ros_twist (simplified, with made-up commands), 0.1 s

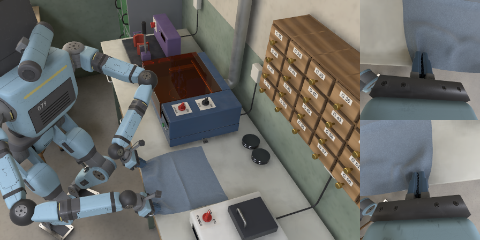R 769 -147 873, 47 47 -74, 71 -71 0, 2. L 581 43 873, 50 44 -75, 66 -75 0, 2. Camera 1220 -836 2205, -32 65 -69, 90 45 1

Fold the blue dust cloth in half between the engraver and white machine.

right_twist: {linear: {x: 0.009, y: 0.005, z: 0.110}, angular: {x: 0.00, y: 0.00, z: 0.00}}
right_gripper: {position: 0.003}
left_twist: {linear: {x: 0.009, y: 0.005, z: 0.110}, angular: {x: 0.00, y: 0.00, z: 0.00}}
left_gripper: {position: 0.001}
